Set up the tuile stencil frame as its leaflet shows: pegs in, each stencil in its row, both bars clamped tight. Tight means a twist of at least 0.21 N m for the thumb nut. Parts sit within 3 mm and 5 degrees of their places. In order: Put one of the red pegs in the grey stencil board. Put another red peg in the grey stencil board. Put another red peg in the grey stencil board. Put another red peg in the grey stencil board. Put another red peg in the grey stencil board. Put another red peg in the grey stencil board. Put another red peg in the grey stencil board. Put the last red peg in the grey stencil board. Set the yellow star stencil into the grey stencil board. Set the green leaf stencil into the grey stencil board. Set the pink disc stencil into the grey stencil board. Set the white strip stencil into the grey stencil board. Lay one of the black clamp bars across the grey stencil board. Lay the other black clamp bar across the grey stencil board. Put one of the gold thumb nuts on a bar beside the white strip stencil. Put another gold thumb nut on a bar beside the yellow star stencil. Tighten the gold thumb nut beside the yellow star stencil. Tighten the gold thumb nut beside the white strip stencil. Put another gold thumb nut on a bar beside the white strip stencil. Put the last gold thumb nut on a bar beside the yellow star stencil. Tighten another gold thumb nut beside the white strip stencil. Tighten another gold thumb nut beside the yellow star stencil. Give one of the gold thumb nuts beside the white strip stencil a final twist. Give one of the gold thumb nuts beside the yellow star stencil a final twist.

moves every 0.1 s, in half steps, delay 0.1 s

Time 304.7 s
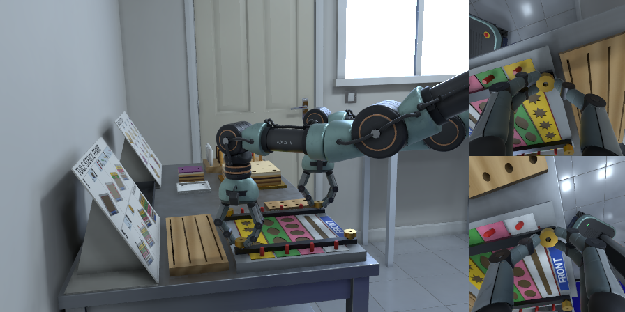C511 R558592562500600500599500486020t500482645i512519646m488519646e631540529 L501592495500600500404500528020t500519645i512482646m488482646e568524452

hold
Lt500482493i500513496
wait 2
Rt500514494i500489496m500489496
hold
Lt500484493i500513495m500514495
Lm500513495
Li500512496
Rt500516494i500488496m500488496
R504496500500498500500t500508497i500494498m500494498 L506496498500498500500t500492497i500506498m500507498
R504496500500494500500t500499500i500499500m500500501 L506496498500494500500t500501500i500501500m500501500
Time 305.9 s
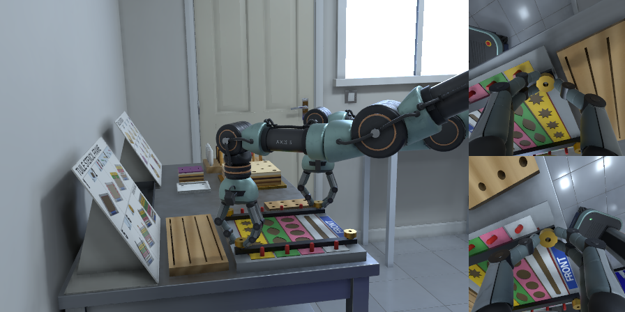C511 R558592562500600500598500480020t500481645i512519646m488518646e631540529 L501592495500600500406500533020t500519645i512482646m488481646e568524452

R504496500500482502500t500499500i500502500m500502500 L504496498500480500500t500501500i500499500m500499500
R502498500500462502500t500498500i500503500m500503500 L504496498500462502500t500502500i500497500m500497500
R502498498500434500500t500497500i500504500m500504500 L504496498500434502500t500502500i500496500m500497500
R502498498500406500500i500503500m500503500 L504496498500406500500t500502500
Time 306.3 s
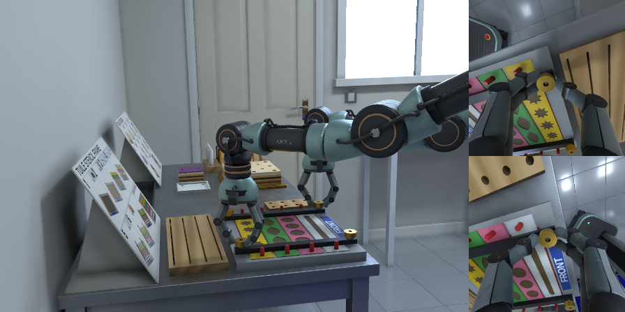C511 R558592562500600500600500494025t500479646i512521646m488520647e632540529 L501592495500600500402500519025t500522645i512480647m488479647e568524452

R502498498500390500500i500501500 L504498496502390500500
R504498498500384500500t500499500 L504498496500384500500t500501500i500498500m500499500
R504498496502382500500t500499500 L506498496500382500500t500501500m500499500
R504498496502378500500t500499500i500501500 L504494498500378502500t500501500m500499500
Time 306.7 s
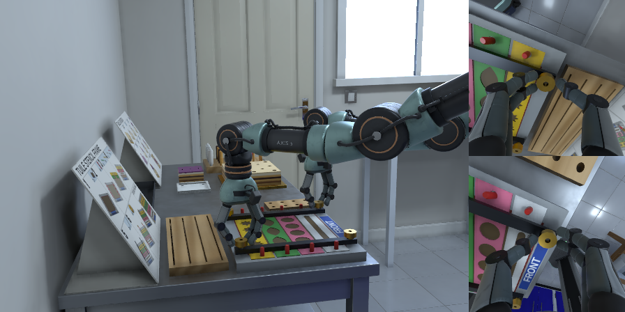C511 R558592562500600500578500563030t500476646i512523646m488523647e631540529 L501592495500600500414500448029t500523645i512478647m488477647e568525452

R504498498500378500500m500501500 L506498496500378502500t500501500m500499500
R504496500500380500500 L506498498500380500500
R504498500500380500500 L506498498502380500500
R502498500500380500500 L504496500502380500500
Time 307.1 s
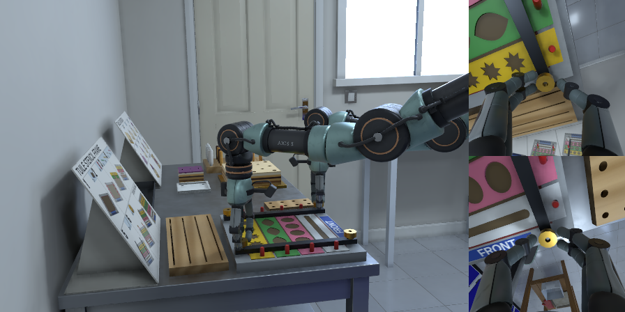C511 R559592562500600500503500600031t500475646i512524646m488524647e632540529 L501592495500600500483500401031t500524645i512476647m488476647e568526452

R502498500500382500500 L504496498500382500500
R504496500500380500500 L504496498500380500500
R504498500500380500500 L506496498500380500500
R504498500500380500500 L506498500500380500500
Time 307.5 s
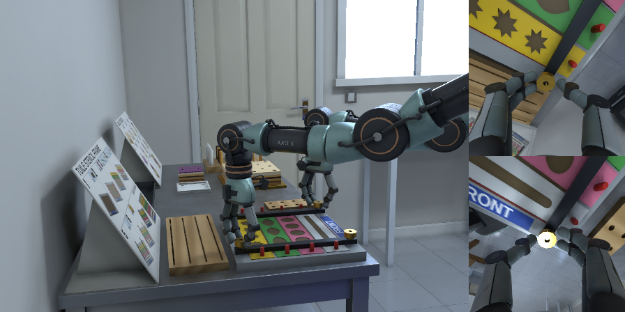C511 R559592562500600500427500568032t500475646i512524646m488524647e632540529 L501591495500600500564500423031t500525645i512476647m488476647e568526452

R502498500500384500500 L504496500500384500500
R502498500500380500500 L504496500500380502500
R502496500500382500500 L502496498500382502500
R502496500500380500500 L504498500500380500500
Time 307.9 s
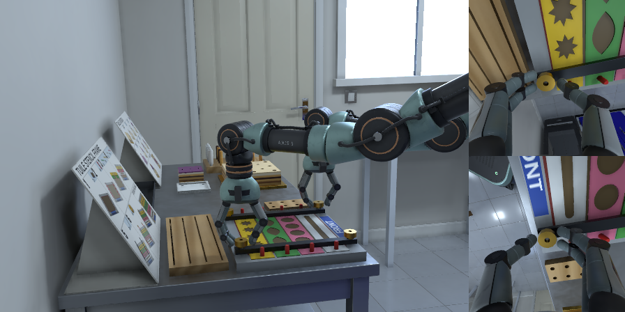C511 R559592562500600500401500489032t500475646i512524646m488524647e632540529 L501591495500600500600500498031t500525645i512476647m488476647e569526452

R502498500500380500500 L504498500500380500500
R502498500500380500500 L504496500500380500500
R502498500500380500500 L502498498500380502500
R502498500500382502500 L502496498500382502500
